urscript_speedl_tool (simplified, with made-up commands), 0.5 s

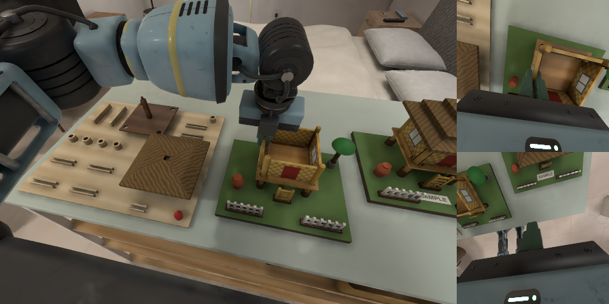R 404 181 147, 1 100 0, 98 -1 -21, 0. L 81 335 306, 3 99 14, 98 0 -21, 5. Base. Head 11 51. Camera 460, 0 78 63, 100 0 0

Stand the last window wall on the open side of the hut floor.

right: speedl(in_tool([0.000, 0.000, 0.000, 0.00, 0.00, 0.00]), a=5)
right: rq_move(255)
left: speedl(in_tool([0.001, 0.019, 0.008, -0.01, 0.02, 0.00]), a=5)
left: rq_move(255)
set_base([0.000, 0.000, 0.000])
set_head([0.00, 0.00])
